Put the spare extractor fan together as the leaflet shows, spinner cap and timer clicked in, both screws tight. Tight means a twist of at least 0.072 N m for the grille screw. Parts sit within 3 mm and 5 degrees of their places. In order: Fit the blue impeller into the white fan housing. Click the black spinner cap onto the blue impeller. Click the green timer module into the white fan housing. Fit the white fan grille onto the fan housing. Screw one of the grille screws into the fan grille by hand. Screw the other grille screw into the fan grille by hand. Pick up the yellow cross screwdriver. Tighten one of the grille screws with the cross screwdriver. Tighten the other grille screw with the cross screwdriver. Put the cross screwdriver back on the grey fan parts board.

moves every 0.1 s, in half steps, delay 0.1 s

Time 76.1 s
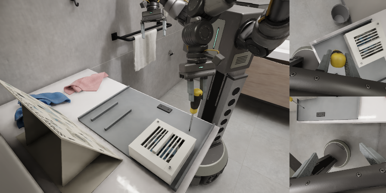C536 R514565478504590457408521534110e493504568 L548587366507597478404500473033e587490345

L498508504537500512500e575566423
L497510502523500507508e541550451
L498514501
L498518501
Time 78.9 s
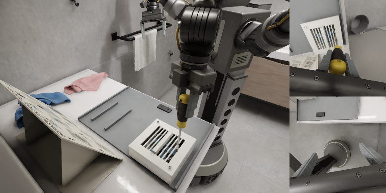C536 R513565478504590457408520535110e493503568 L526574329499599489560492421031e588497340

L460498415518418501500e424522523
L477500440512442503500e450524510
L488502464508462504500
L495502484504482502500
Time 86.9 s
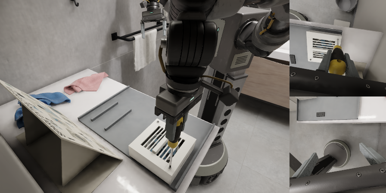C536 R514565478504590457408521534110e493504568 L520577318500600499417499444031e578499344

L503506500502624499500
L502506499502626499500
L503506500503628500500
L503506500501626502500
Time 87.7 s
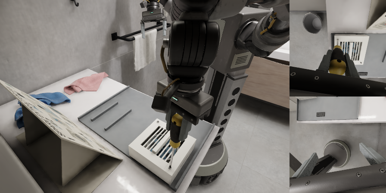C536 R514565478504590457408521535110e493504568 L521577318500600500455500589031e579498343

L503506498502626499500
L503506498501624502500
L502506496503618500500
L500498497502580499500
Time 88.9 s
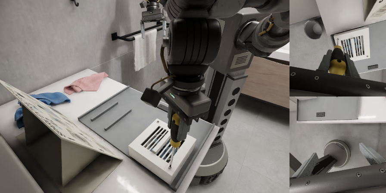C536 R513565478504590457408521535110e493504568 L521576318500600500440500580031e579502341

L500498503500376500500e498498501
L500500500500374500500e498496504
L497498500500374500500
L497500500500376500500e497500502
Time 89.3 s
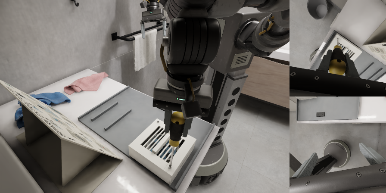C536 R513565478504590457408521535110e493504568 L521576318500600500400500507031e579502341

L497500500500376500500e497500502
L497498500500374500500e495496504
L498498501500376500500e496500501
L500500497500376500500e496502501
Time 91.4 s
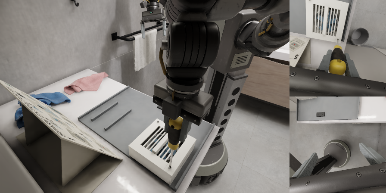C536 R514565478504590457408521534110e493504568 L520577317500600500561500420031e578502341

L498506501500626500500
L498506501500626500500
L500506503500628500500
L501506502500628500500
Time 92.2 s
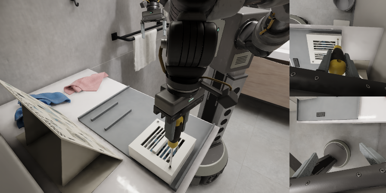C536 R514565478504590457408521534110e493504568 L521577318500600499413500451031e578499344

L502506499502626499500
L502506499502628499500
L502506499502628499500
L504506499501626502500
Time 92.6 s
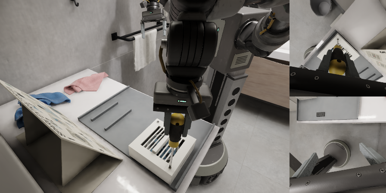C536 R514565478504590457408521535110e493504568 L521577318500600500406500534031e578499344

L503506498501626502500
L503506498503626500500
L500506497502628499500
L500506497502626499500
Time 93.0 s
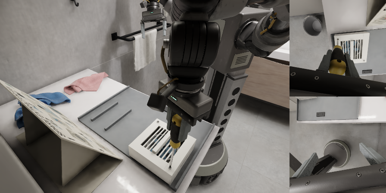C536 R514565478504590457408521535110e493504568 L521577318500600500464500593031e579499343

L500506497500628500500
L500506497501620502500
L502498499503578500500
L502492499502526499500
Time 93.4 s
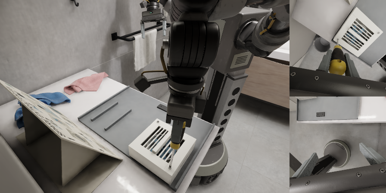C536 R514565478504590457408521534110e493504568 L521577317500600500543501590031e579499343

L501490502502460499500
L501492504500410500500
L501496504500384500500
L501500502500376500500
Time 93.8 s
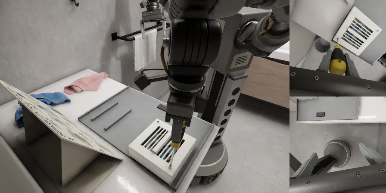C536 R513565478504590457408521535110e493504568 L521576318500600500511500599031e579501341

L498502501500376500500e497510492
L498500501499376498500e498498501
L497498502499376498500e498498504
L498498504500378500500e498498501
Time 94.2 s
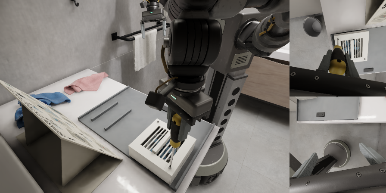C536 R513565478504590457408521535110e492503568 L521576318500600500432500573031e579502341

L498500501500376500500e498500501
L499500498500376500500e498500501
L499500498500376500500e497500502
L497498500500376500500e497500502
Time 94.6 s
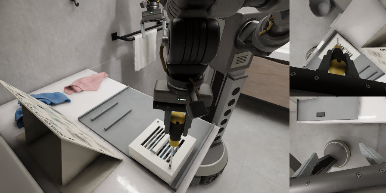C536 R513565478504590457408521535110e492504568 L521576318500600500400500497031e578502341

L497498500500374500500e497498502
L498498501500376500500e497500502
L499500498500376500500e496502501
L499500498500376500500e497500502
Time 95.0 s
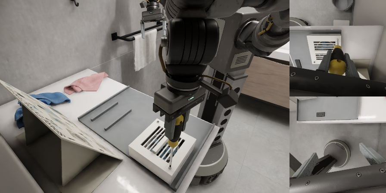C536 R513566478504590457408521535110e493504568 L520576318500600500437500423031e578502341

L500500497500374500500
L502498499500376500500e500500500
L502498499500376500500e500496503
L502498499500376500500e500496503
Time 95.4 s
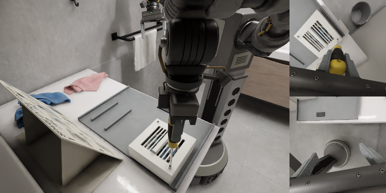C536 R513565478504590457408521535110e493504568 L520576317500600500517500401031e577502341

L502500499500376500500e500500500
L502500499500382500500
L502506499500422500500
L502514499501466502500
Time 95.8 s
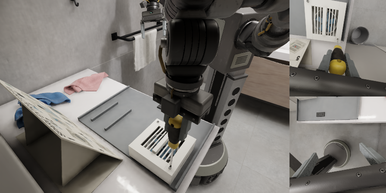C536 R513565478504590457408521535110e493504568 L520576317500600500583500445031e577504341

hold
L500506500500500500500
L500506500
hold
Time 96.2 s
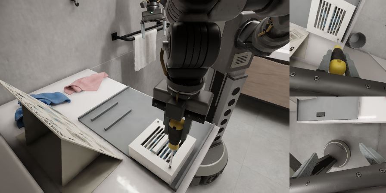C536 R514565478504590457408521534110e493504568 L521577317500600500587500451031e578504340

hold
L500506500500548500500e499490506
L500506500500596500500
L498506501500624500500
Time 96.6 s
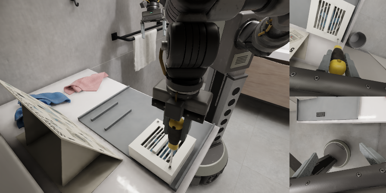C536 R514565478504590457408521534110e493504568 L520577317500600500576500435031e578503341

L498506501500626500500
L498506501500626497500
L498506501500626500500
L501506502500626500500
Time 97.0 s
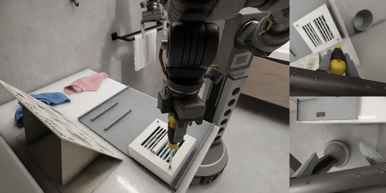C536 R514565478504590457408521535110e493504568 L520577317500600500501500400031e578499343

L501506502500626500500
L501506502500628500500
L501506502500628500500
L501506502500628500500
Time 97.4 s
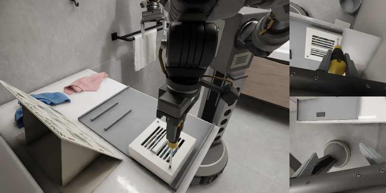C536 R514565478504590457408521534110e493504568 L520577318500600500426500433031e578499343

L503506500500628500500
L502506499500628500500
L502506499500626500500
L502506499500626500500
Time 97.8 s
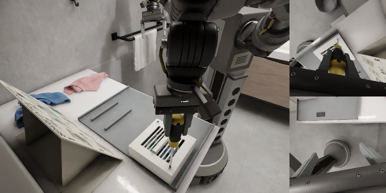C536 R514565478504590457408521534110e493504568 L521577318500600500401500513031e579499343

L503506498500626500500
L503506498503628500500
L502506496503628500500
L500506497502626499500
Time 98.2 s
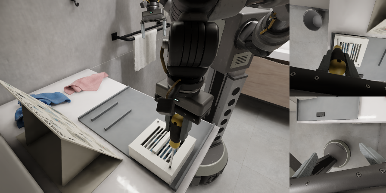C536 R514565478504590457408521534110e493504568 L521577318500600500445500584031e579499343

L500506497500628500500
L502506499500628500500
L500506497501620502500
L500498497503578500500
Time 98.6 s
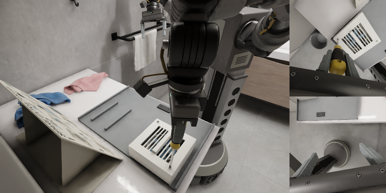C536 R513565478504590457408521534110e493504568 L521577317500600499528501596031e579499343

L500492497503528500500
L501490502502462499500
L501492504499410498500
L501496504499380498500
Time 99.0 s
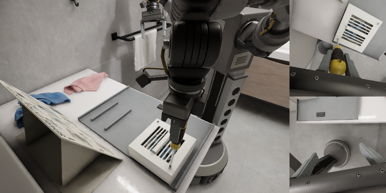C536 R513565478504590457408521535110e493504568 L521576317500600500532500595031e579500342

L500500503500376500500
L498500501500378500500e502510493
L498500501500376500500e500498500
L498498504500378500500
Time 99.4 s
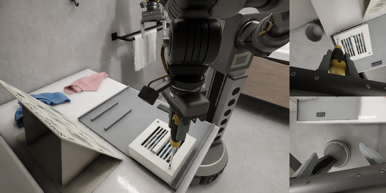C536 R513565478504590457408521535110e493504568 L521576317500600500450500586031e579502341

L498498504500376500500e498500501
L498500501500376500500e497498502
L497500500500376500500e495498504
L499500498500376500500e496500501
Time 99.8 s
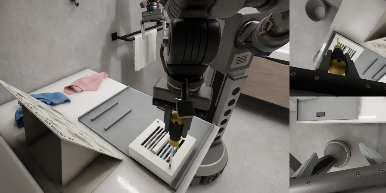C536 R513565478504590457408521535110e493504568 L521576318500600500402500519031e579502341

L499500498500376500500e496502501
L499498498500376500500e494498502
L498500501500376500500e494498502
L499498498500374500500e496500501
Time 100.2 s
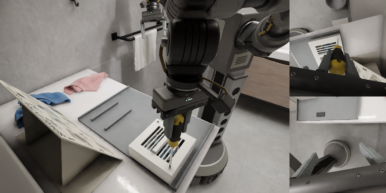C536 R513565478504590457408521535110e493504568 L520576318500600500421500439031e578502341

L499500498500374500500e497500502
L500500497502376499500e496504501
L502500499502376499500e498500501
L502498499500376500500e500500500
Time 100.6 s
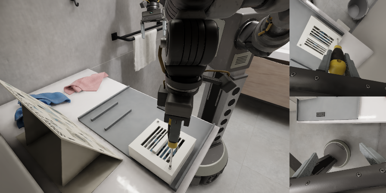C536 R513565478504590457408521535110e493504568 L520576317500600500495500400031e577503341

L502498499500376500500e502500499
L502498499500374500500e503498500
L502500499500382500500
L502508499500422500500
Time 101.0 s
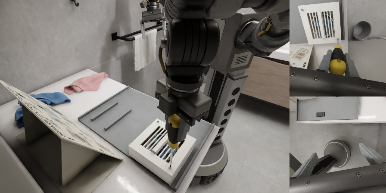C536 R513565478504590457408521535110e493504568 L520576317500600500573500431031e577503341

L502514499
hold
L501506502500500500500
L500506500
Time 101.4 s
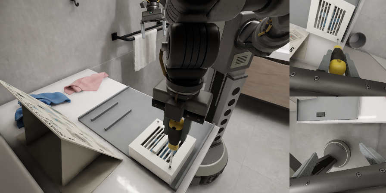C536 R514565478504590457408521534110e493504568 L521577317499600500587500450031e578504340

hold
hold
L500506500502548499500e500490507
L500506500500596500500
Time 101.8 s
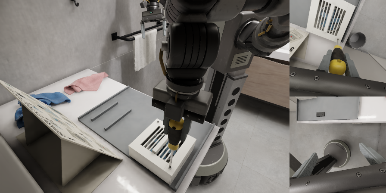C536 R514565478504590457408521535110e492504568 L520577317500600500586500449031e578504340

L498506501500624500500
L498506501499626498500
L498506501499628498500
L500506503500626500500
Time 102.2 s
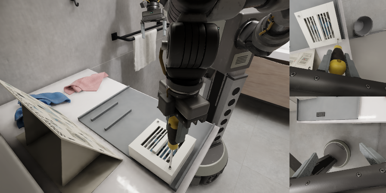C536 R514565478504590457408521534110e492504568 L520577317500600500522500402031e578500343

L501506502500628500500
L501506502500628500500
L501506502500628500500
L501506502500628500500
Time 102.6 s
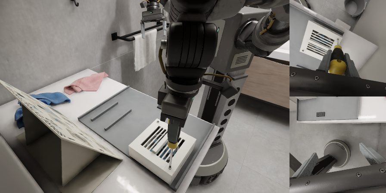C536 R514565478504590457408521534110e492504568 L520577318500600500441500419031e578499343

L503506500500628500500
L502506499500628500500
L502506499500628500500
L499500498500476500500e500500500
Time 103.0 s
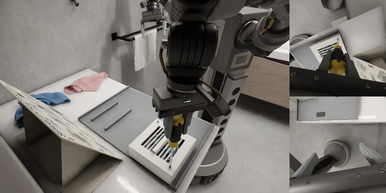C536 R514565478504590457408521534110e492504568 L521577318500600500400500492031e579499343

hold
hold
hold
hold
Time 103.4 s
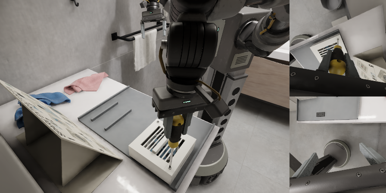C536 R513565478504590457408521535110e493504568 L521577318500600500404500471031e579499343

L500504500500504500500
L501506502500508500500
L501506502500520500500
L500508500500530500500
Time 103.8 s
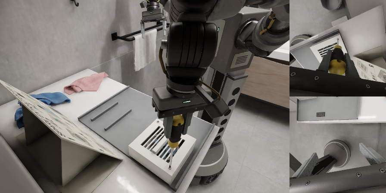C536 R514565478504590457408521535110e492503568 L521577318500600499403500475031e579498343

L502508499500538500500
L502508499500538500500
L502508499501540502500
L499500498500498500500
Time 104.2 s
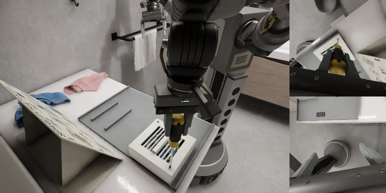C536 R514565478504590457408521534110e492504568 L521577318499600499400499498031e580498343

hold
hold
hold
hold
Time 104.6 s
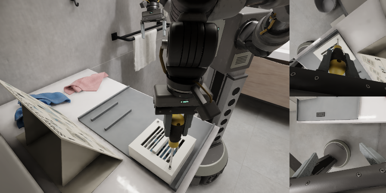C536 R513565478504590457408521535110e492504568 L521577318500600500400500494031e579499343

L500490500500496500500
L499482506500486500500
L493478528500460500500
L491482554500432500500
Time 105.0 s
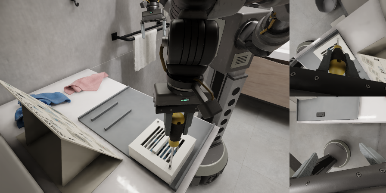C536 R513565478504590457408521535110e492503568 L521575319500600499401499487031e579498343

L487488578500408500500
L485494592500394500500e497502500
L484498598502390499500e491502504
L483500601502390499500e486496511
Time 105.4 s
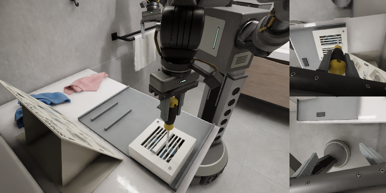C536 R513565478504590457408521535110e492503568 L518573334500600499428499431031e579498343

L483500601502390499500e483490518
L487500598502392499500e484480525
L487502592503396500500e485476529
L491504580501408502500e485484524
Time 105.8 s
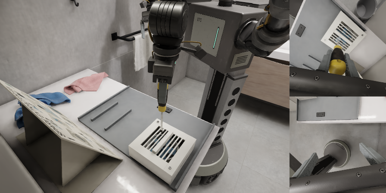C536 R513565478504590457408521535110e492503568 L515573354501600499494499400031e576495348

L494506558500430500500e485496514
L495506534502452499500e488504504
L498504514503476500500
hold
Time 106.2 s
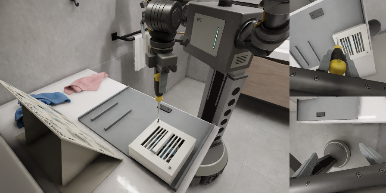C536 R513565478504590457408521535110e492503568 L514574364501600500537500407031e573495350

L501500502500498500500
L501500502
hold
hold
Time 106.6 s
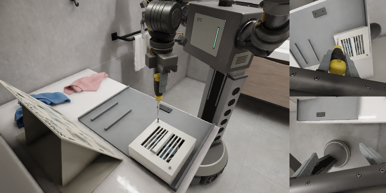C536 R513565478504590457408521535110e492503568 L514575364501600500539500408031e573495350

L501502502
L502508503
L502514503
L501514502
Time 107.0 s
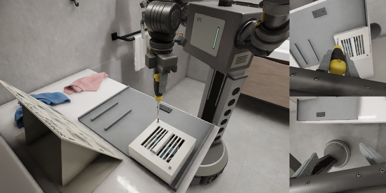C536 R513565478504590457408521535110e492503568 L514576365501600500539500408031e573496349

L502510499
hold
hold
hold
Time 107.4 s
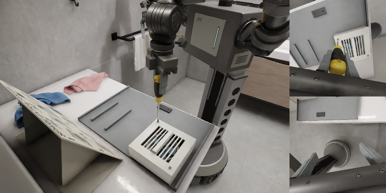C536 R514565478504590457408521534110e492503568 L514576365500600499539500408031e573496349

L500508500500548497500
L500508503500596497500e498490511
L501508504502624499500e501484514
L502508503502626499500e502484513
